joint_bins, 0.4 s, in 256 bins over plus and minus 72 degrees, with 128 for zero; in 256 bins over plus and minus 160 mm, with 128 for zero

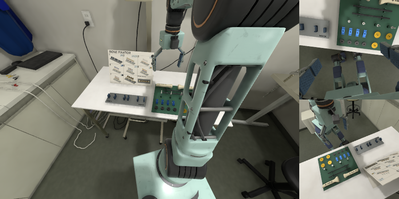R joints 17 10 4 92 -1 79 -14, 461 -111 1098, 0 0 -100, 0 -100 0, 138. Torso joints 289. Base. Camera -5 115 1422, 62 -16 -76, -26 -97 0

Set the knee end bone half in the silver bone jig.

128 128 128 128 128 128 128 255 128 141 163 112
